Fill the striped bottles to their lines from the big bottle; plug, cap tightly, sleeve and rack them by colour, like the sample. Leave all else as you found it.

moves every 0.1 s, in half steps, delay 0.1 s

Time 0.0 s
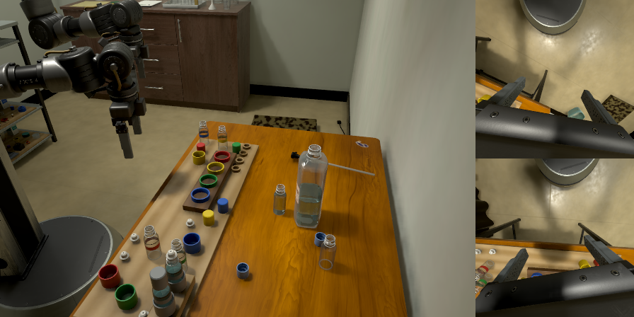C533 R429617447500600500495500600110e353569434 L416607528500600500495500600110e344569553

hold
B504500497
B514500488
B527499476
R506504498 L508504498 B539499464
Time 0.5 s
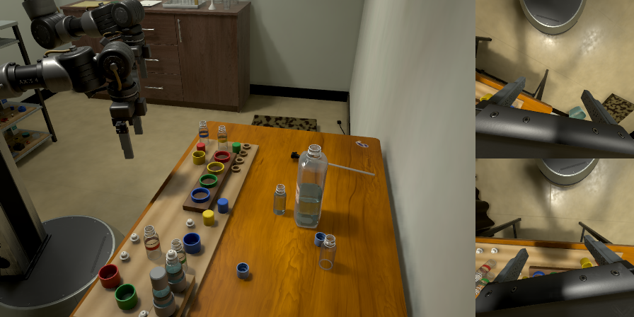C533 R431616445501600500498500600110e354569433 L420606526501600500498500600110e347569552

R508506496 B550498456
B558497449
B563497444
B563497446
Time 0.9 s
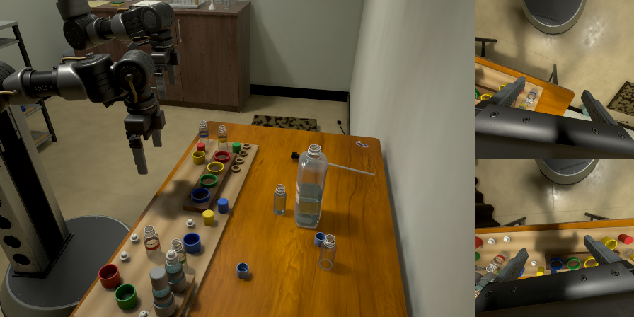C533 R446617427500600500512500599110e366569427 L446607509500600500512500599110e375569546

B560497447
L496498499 B556497450
L498498499 B547498459
B536499470
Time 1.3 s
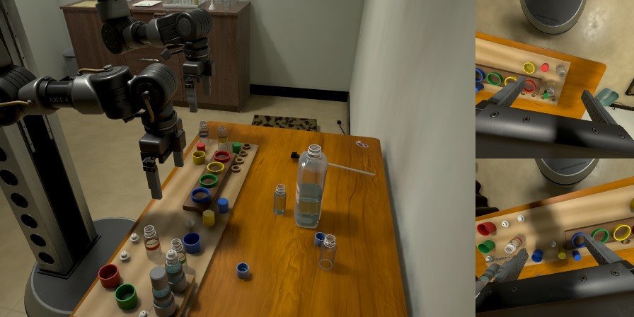C533 R459617406500600500527500596110e381569418 L472607487500600500527500596110e408569534

B522499481
L493496505 B509499491
R494494507 L492496507
hold
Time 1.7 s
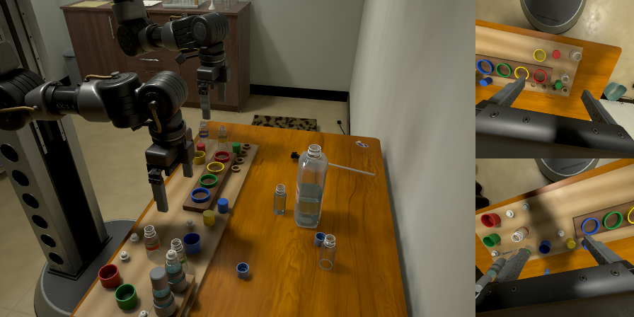C533 R463617398500600500531500595110e387569413 L480607479500600500531500595110e421569527

hold
R503502497
hold
hold
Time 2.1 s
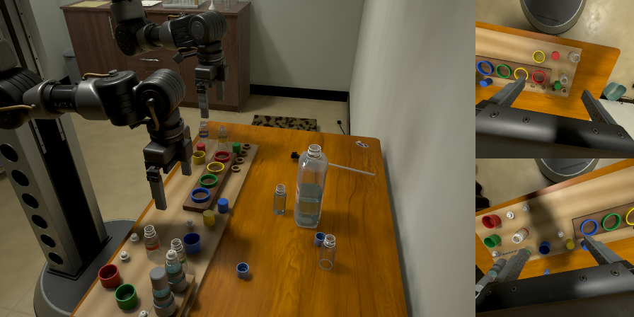C533 R463617399500600500531500595110e386569414 L480607479500600500531500595110e421569528

hold
hold
hold
hold
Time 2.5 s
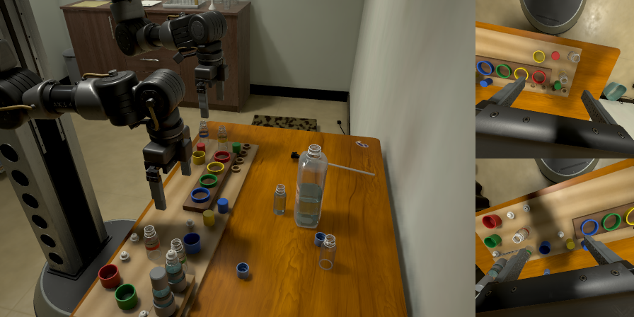C533 R462617399500600500531500595110e386568414 L479607479500600500531500595110e421569528

B500500500
L503496497499502498500
L510490492500506494500
L521480481500512487500
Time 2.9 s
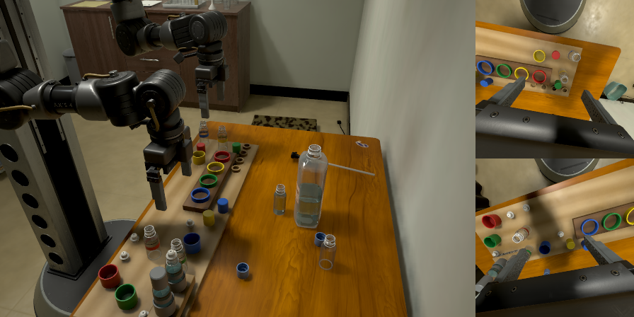C533 R463617399500600500531500595110e386569413 L480607479501600500532500595110e421569528

L532470471497520482500
L540458459496526474500
L544446447496534467500
L544432436496540461500
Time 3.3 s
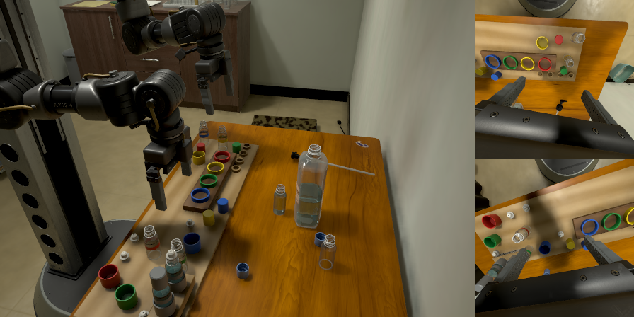C533 R463617399500600500531500595110e386569414 L486600472515599497546495589110e426568528

L543422426496548456500
L536416418497554452500
L524412410498562449500
L505412406500568449500
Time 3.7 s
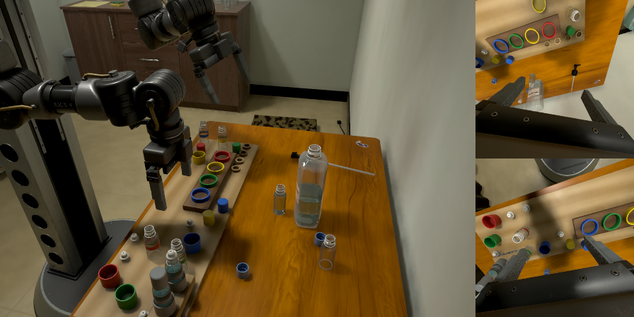C533 R463617399500600500531500595110e386569414 L494586459539591488566481572110e438564530

L486416407502574448500
L463426413506580447500
L441442424511586449500
L424466439518590451500
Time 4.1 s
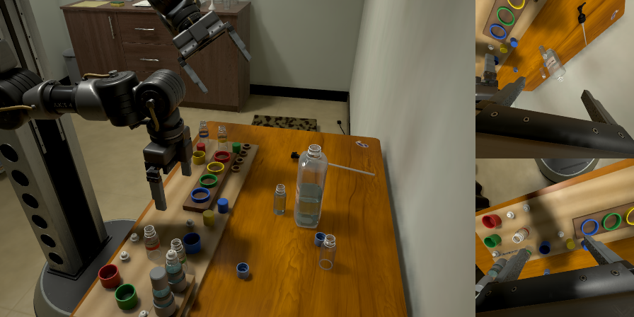C533 R463617399500600500531500595110e386569414 L490568439558571461581448527110e453557533

L409492462524592455500e582436525
L407516490529594457500e585422528
L420526509534596459500e585412526
L451518512536594461500e581402517
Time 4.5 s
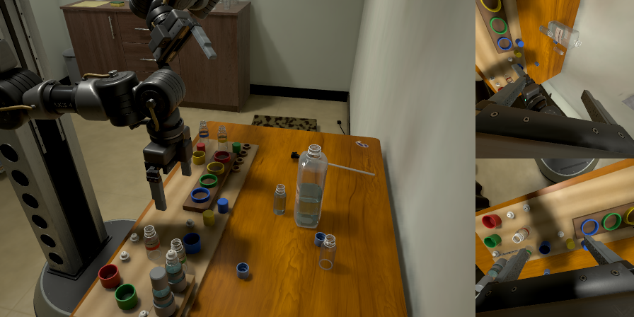C533 R463617399500600500531500595110e386568414 L473567433547563438559425469110e471543537

L483502511533588464500e577388505
L507490512534582466500e575378500
L519484523536576470500e565372497
L529480536539572473500e557366498
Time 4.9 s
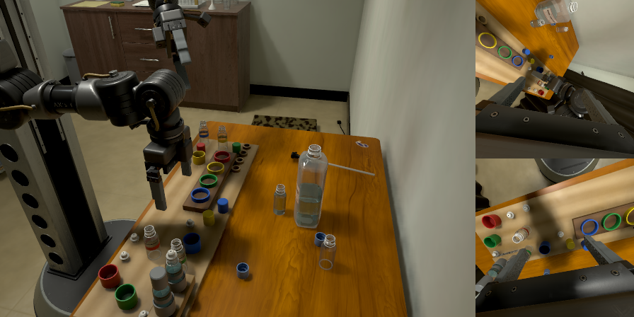C533 R463617399500600500531500595110e386569414 L470568436525569432508429430110e486522539

L535478553540566474500e546364502
L542476566541560478500e534370504
L546470577540554483500e523372511
L549464586542546486500e516374513
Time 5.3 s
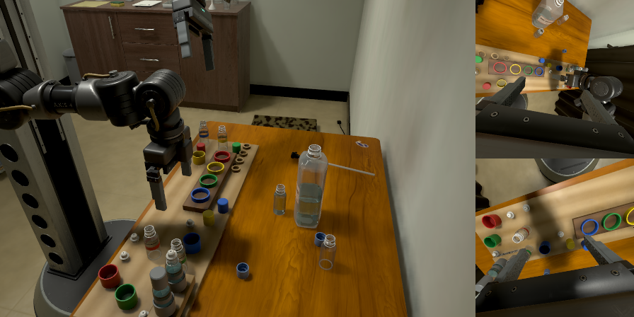C533 R463617399500600500531500595110e386569413 L476564445512582443468449420110e495496540

L549458591541540489500e507378512
L547452591540534492500e500384513
L542448589537528495500e493390515
L537442587533524498500e487402511
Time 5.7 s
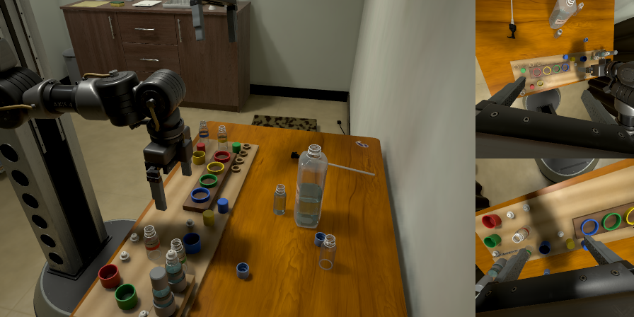C533 R463617399500600500531500595110e386568414 L486556463506594466441475423110e497472543

L533442582532520499500e485410516
L528442575528514500500e482418515
L522446569524510502500e482430513
L515448558520508503500e482440513
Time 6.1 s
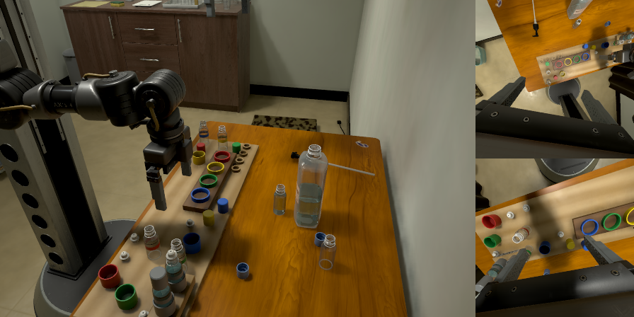C533 R463617399500600500531500595110e386569414 L493544482503599488430493429110e494454546

L509456548517506504500e485454510
L506464538512504504500e486462508
L504472528510504503500e489472506
L503480520e491480504
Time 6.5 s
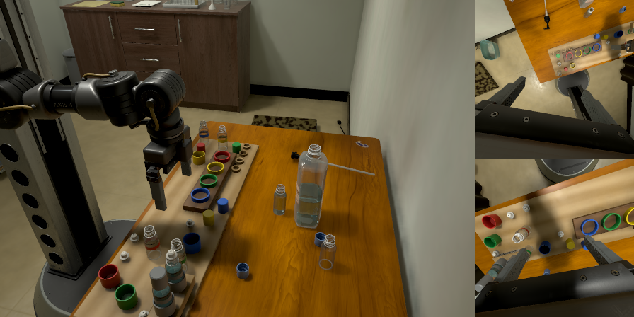C533 R463617399500600500531500595110e386568414 L495535491501600498427499431110e491444549

L502490510
hold
hold
L500500500502500499500
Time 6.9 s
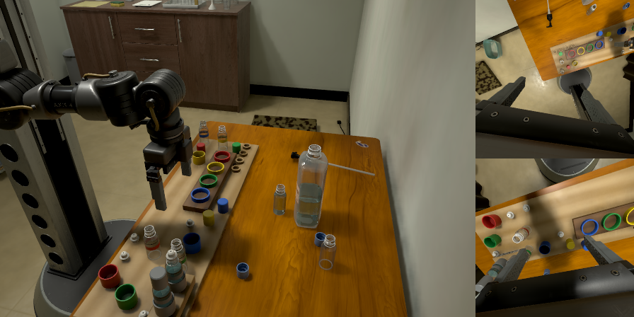C533 R463617399500600500531500595110e386569414 L496533493500600499427500432110e490441550

R502498499499498498500
R512496498497492497500
R526492496493484492500
R543486495488472485500
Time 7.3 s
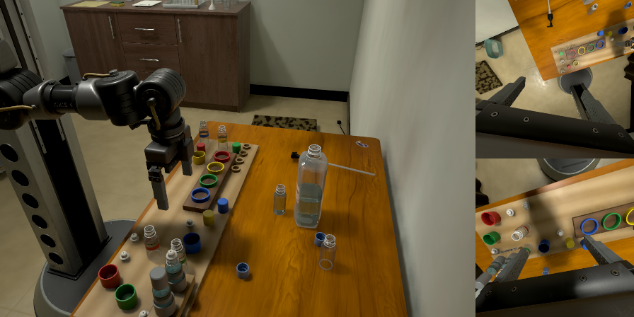C533 R464616399502600499528501596110e387569413 L496533493500600500427500432110e490441550

R558482495484462480500
R573474500480450475500
R585468509475440473500
R593462521471426468500
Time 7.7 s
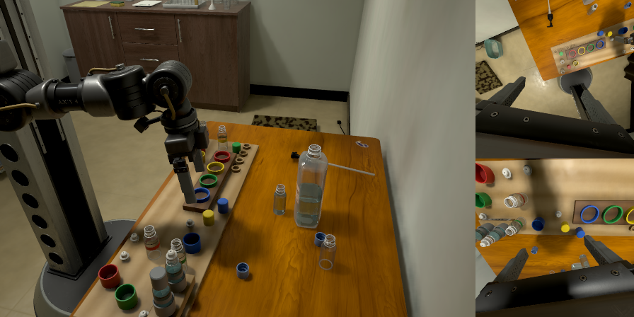C533 R476612398517598489500511599110e389567409 L496533493500600500427500432110e490441550

R595460537470416466500e521484454
R590460558470408466500e524480450
R578462576471400468500e526476445
R560468591472392470500e527474441
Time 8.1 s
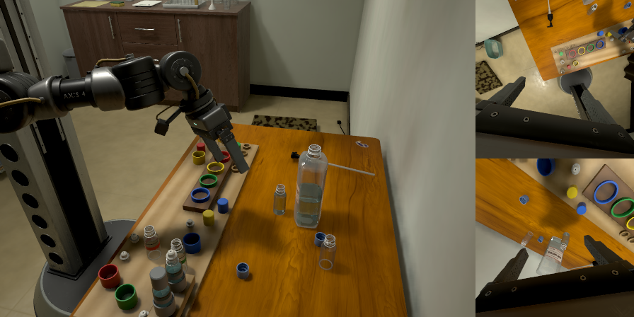C533 R495604407546588488450536579110e394564400 L496533493500600500427500432110e490441550

R535476600473390474500e529468434
R510482601478390476500e534458425
R489486583487400482500e537446416
R475482552496416491500e541430405
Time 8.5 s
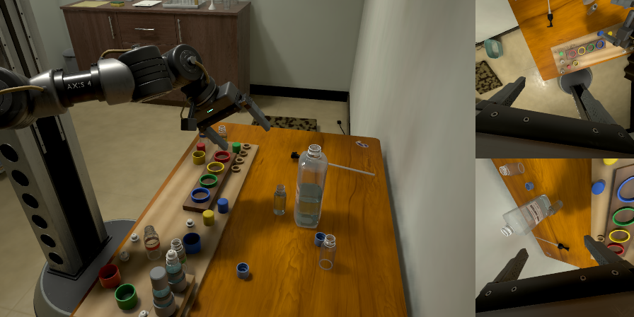C533 R501600426561578515421558519110e400558386 L496533493500600500427500432110e490441550

R473470514507438497500e546410395
R481452479517464504500e543394392
R489436453521484511500e538382396
R493422441523496515500e531378407
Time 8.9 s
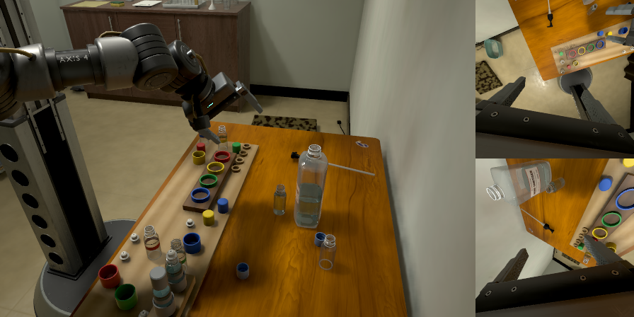C533 R497593428552576540420559492110e408541367 L496533493500600500427500432110e490441550

R489416438517498517500e525374418
R481416443508492516500e519376431
R472418449499486515500e518378444
R463424454490478512500e516382458
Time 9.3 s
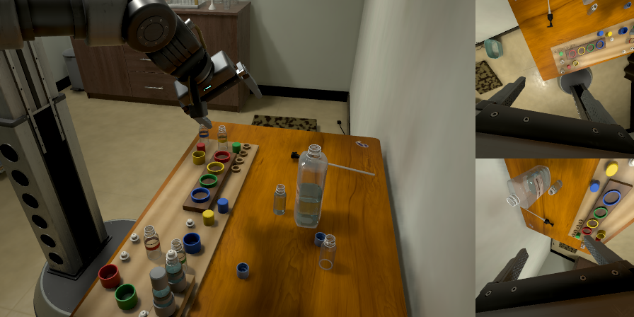C533 R494577416542577548414551494110e413517350 L496533493500600500427500432110e490441550

R458426456480472510500e516382468
R453432456473468508500e516388479
R451434450469466509500e511388485
R447438445467466510500e507392491
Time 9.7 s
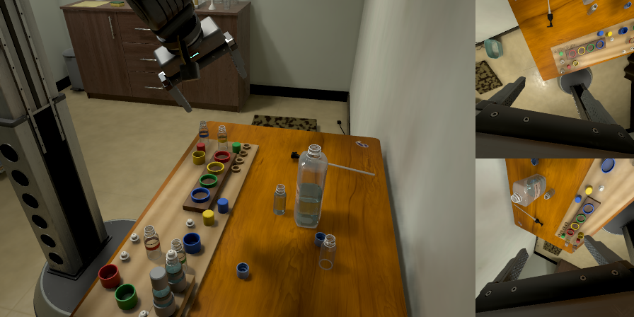C533 R485563407528586543415543471110e416494343 L496533493500600500427500432110e490441550

R447440439467470510500e501400491
R446442435469474509500e490402491
R446444435471478509500e489414498
R448446436472482511500e483416496
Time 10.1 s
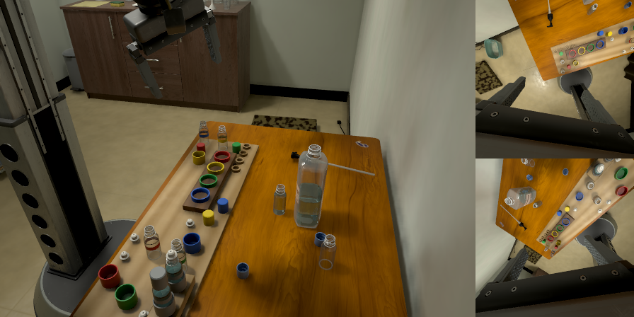C533 R475552394515595528420529447110e415474341 L496533493500600500427500432110e490441550

R449450438474486512500e482428498
R452452441476488511500e481432501
R457454448480490510500e482440503
R462458455482492509500e482446503
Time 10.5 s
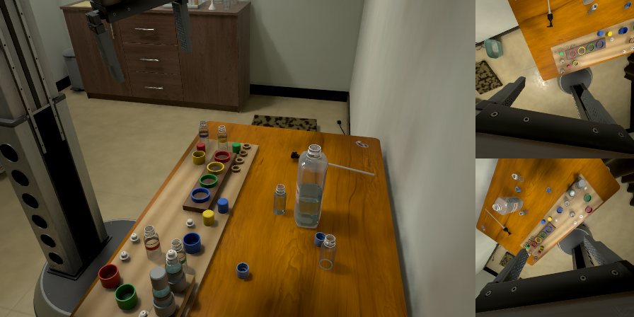C533 R464542382507599512425513436110e411460340 L496533493500600500427500432110e490441550

R464464460484494508500e484456504
R468472467488496507500e486464503
R476478475489498506500e487472500
R483484483e490478502
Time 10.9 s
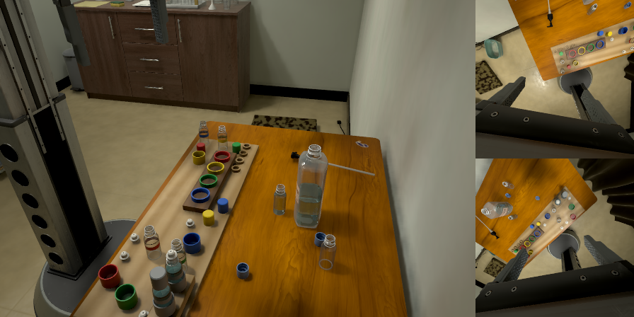C533 R458535374502600503427503432110e408450340 L496533493500600500427500432110e490441550

R489490489494500502500e494488502
R495494493
hold
hold
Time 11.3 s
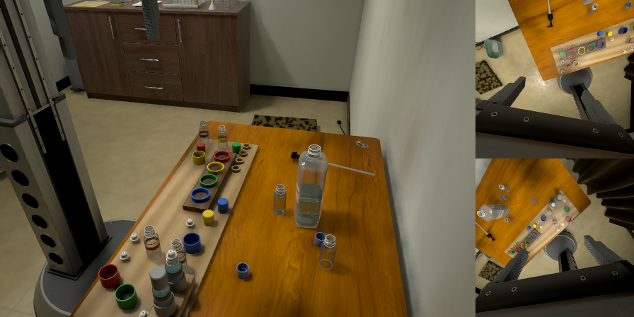C533 R456533372500600500427500432110e406448341 L496533493500600500427500432110e490441550

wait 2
R501506502 L500506500
R501516502e502516499 L500516500e500516500
R500528500e500528500 L500528500e500528500
R500536500e498538501 L500536500e499538503
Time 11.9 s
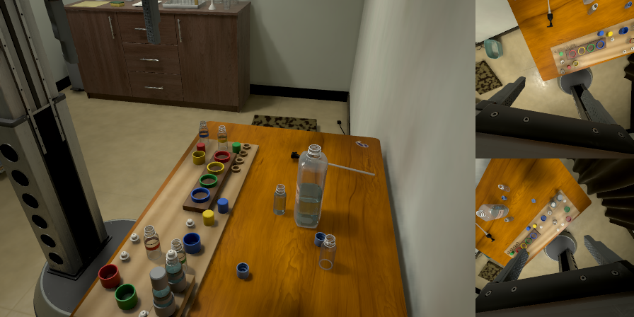C533 R456536372500600500427500432110e407449341 L496536493500600500427500432110e490442549

R500542500e500544500 L500544500e501544502
R500552500e502550499 L500552500e502550499
R500554500e502552499 L500554500e502552499
R500554500e502552499 L500554500e502552499
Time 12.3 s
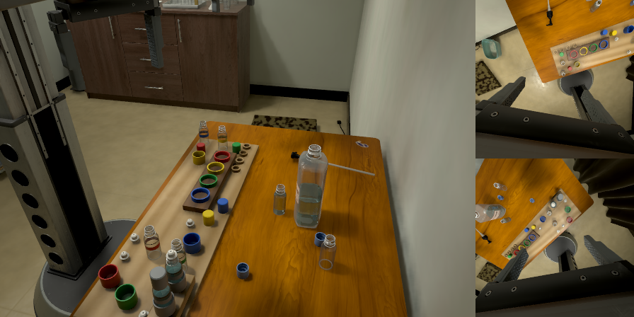C533 R456545372500600500427500432110e407457340 L496545493500600500427500432110e490451549

R500548500e500548500 L500548500e501548502
R500546500e500546500 L500544500e501546502
R498544501e500546500 L498544501e500544500
R498542501e500544500 L498544501e500542500
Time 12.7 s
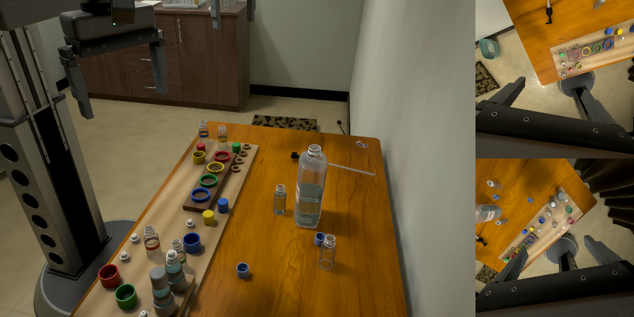C533 R456555372500600500427500432110e407467340 L496555493500600500427500432110e490461549

R500544500e500544500 L500546500e500544500
R500544500e500542500 L500542500e499544503
R500546500e500546500 L500544500e501546502
R500542500e500544500 L500542500e499544503
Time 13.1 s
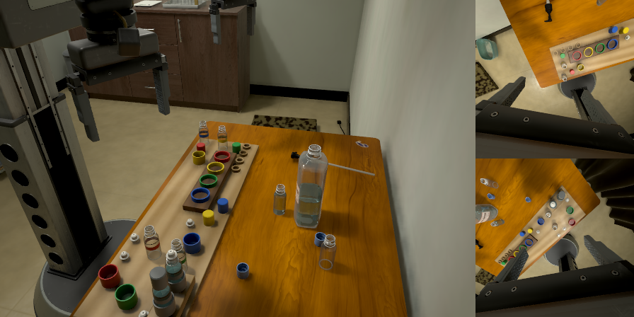C533 R456564372500600500427500432110e407476340 L496564493500600500427500432110e490470549

R500544500e500546500 L500544500e500544500
R500544500e500544500 L500546500e500544500
R500544500e500544500 L500544500e500542500
R500542500e500542500 L500542500e501542502
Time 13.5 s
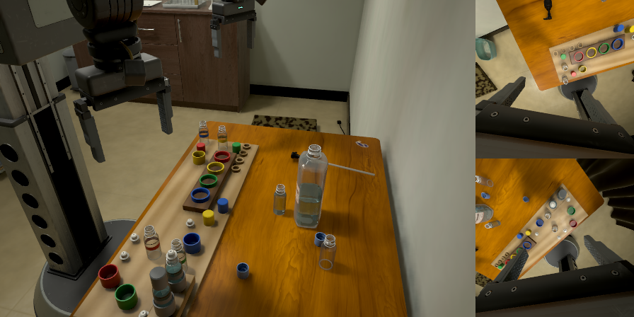C533 R456573372500600500427500432110e407485340 L496573493500600500427500432110e490479549

R500540500e500542500 L500540500e501542502
R498540501e500542500 L499542503e501542502
R498540501e500540500 L500540500e498540501
R500542500e500542500 L500542500e498542501
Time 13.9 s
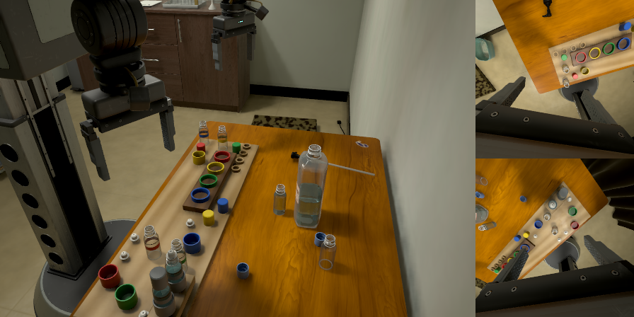C533 R456581372500600500427500432110e407494340 L496581493500600500427500432110e490487549

R500544500e500544500 L500544500e500544500
R500544500e500544500 L500544500e501544502
R500538500e498540501 L500538500e498540501
R500530500e498536501 L500530500e496534501
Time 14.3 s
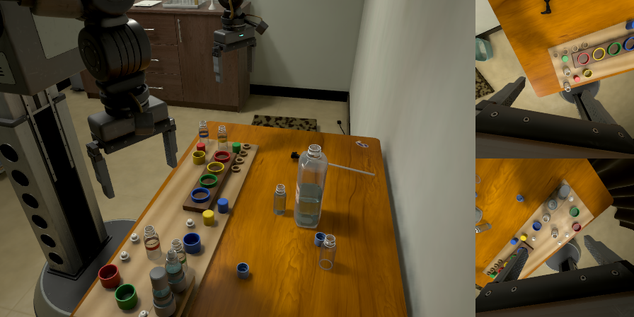C533 R456590372500600500427500432110e407502340 L496590493500600500427500432110e490496549

R500518500e498522501 L498516501e496520501
L498506501
hold
L500502500
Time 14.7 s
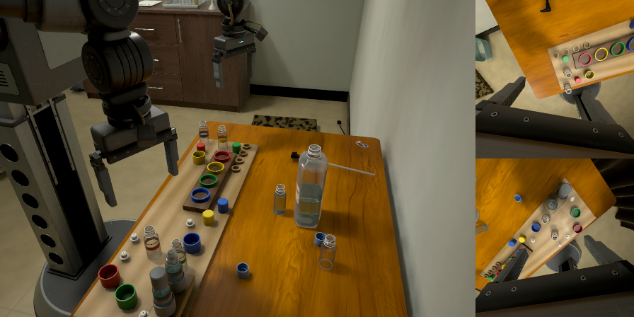C533 R456593372500600500427500432110e406507341 L496593493500600500427500432110e490501550

hold
hold
hold
R497508503501510502460e503498503 L494506500501490502460
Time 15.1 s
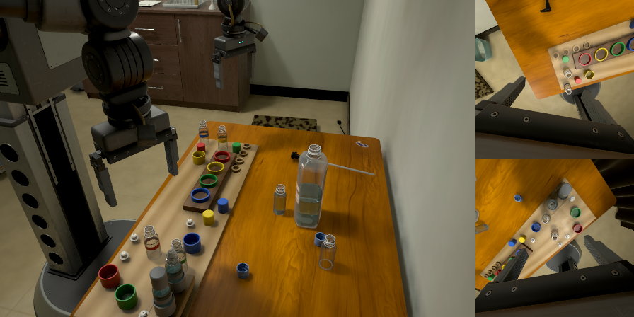C533 R456593372500600500427500432110e406507341 L496593493500600500427500432110e490501550

R496516506501524502460e504494505 L485514501499476503460
R493532511500546500460e508504504 L473526502498456501460
R491544516500564500460 L463536503500438500460
R488556519500578500460 L455542504502424499464
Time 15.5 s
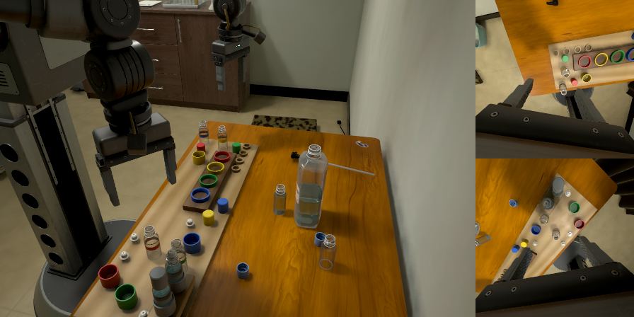C533 R455598373500600500414500450086e407507341 L492597493500600499443499418075e491503550

R488558519500586500467 L449546502500416500500
R486560520500588500500 L447548501500414500500e512534487
R487560522500588500500 L448550503500412500500e513536482
R488558519500584500500 L446550505501412502500e511538479
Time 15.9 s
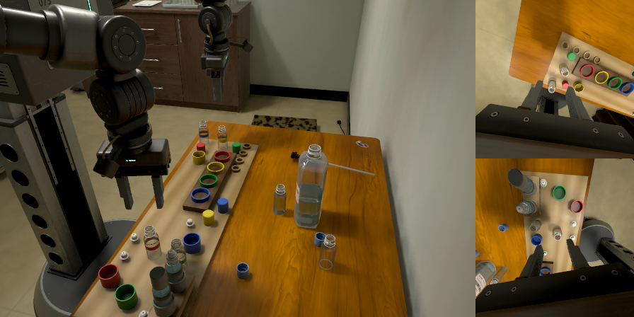C533 R453608377499600500400499498046e410515340 L483605493500600500489500401046e493510548

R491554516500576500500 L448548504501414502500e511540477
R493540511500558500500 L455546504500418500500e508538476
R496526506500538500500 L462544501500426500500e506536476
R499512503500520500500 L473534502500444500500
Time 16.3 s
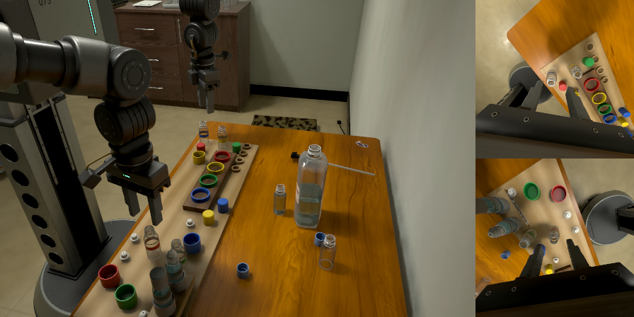C533 R451619380499600500414499551046e414523341 L472616494500600500552500415046e495517544

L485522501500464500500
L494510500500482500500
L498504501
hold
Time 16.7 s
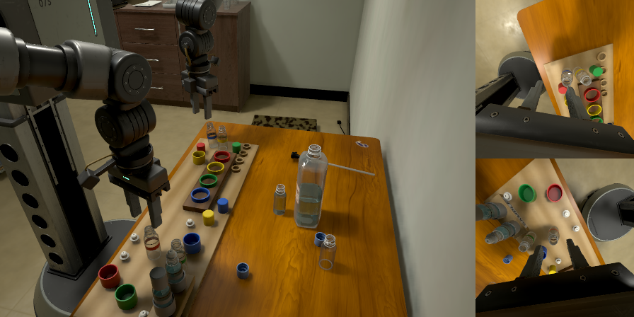C533 R451620380499600500417499556046e414524341 L470620494500600500570500429046e496522541

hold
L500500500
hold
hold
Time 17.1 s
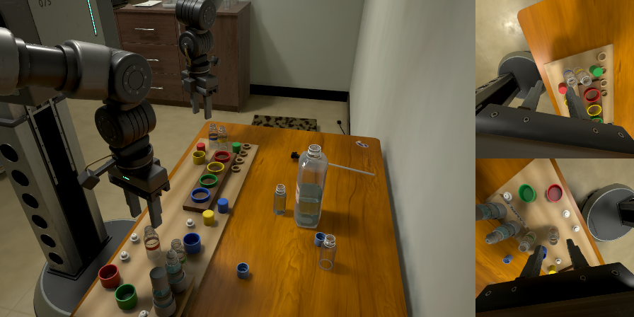C533 R451620380499600500417499556046e414524341 L469620495500600500570500429046e496522541

hold
hold
R500508500 L502500499500510500500
R502520499 L505500496500522500500
R502538499e510520503 L512500491500544500500
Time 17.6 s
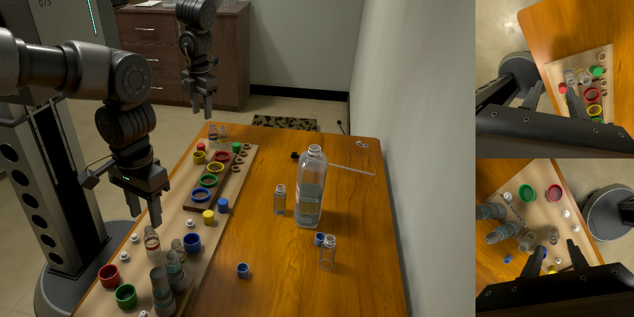C533 R451620380499600500417499556046e414525341 L470620494500600500570500428046e496522541

R504552499e512528504 L517500487500562500500
R501560497499500498500e510538503 L520500486500576500500
R499556498e507536502 L520500486500582500500
R500540500 L520500486500580500500
